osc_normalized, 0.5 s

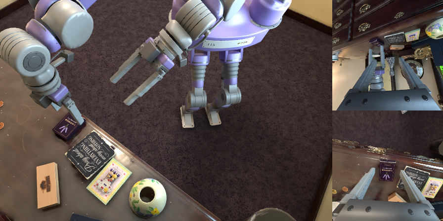R 403 -618 58, 0 0 -100, 62 79 0, 74. L 404 -454 153, 35 -77 -54, 91 42 0, 66. Camera 730 -405 616, -48 10 -87, 13 99 4

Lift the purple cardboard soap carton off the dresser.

[0.000, 0.000, -0.035, 0.000, 0.000, 0.000, -0.75, -0.001, -0.010, -0.006, -0.012, -0.011, -0.014, -0.65]
